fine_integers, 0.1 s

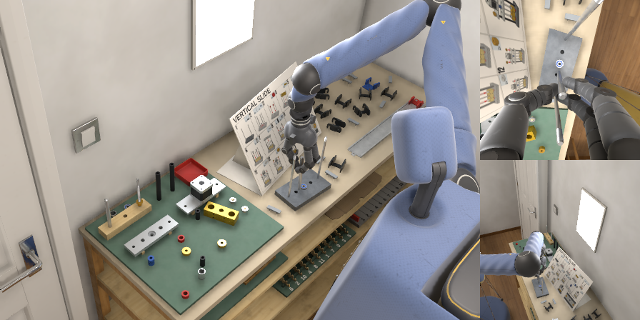R 558 -299 998, -9 -6 -99, -99 -9 10, 0, tips 0 -12 177, 15 13 178, -15 4 175. Base. Camera -219 916 2334, 47 -56 -68, -73 -69 6
55767,-29881,99826,22412,-20456,-474,0,0,-1195,17669,1517,1298,17802,-1517,401,17537,0,0,0

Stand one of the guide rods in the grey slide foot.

55760,-29717,99634,22519,-20554,-401,0,0,-511,17407,1517,79,17316,-1517,339,17506,-4,-2,1
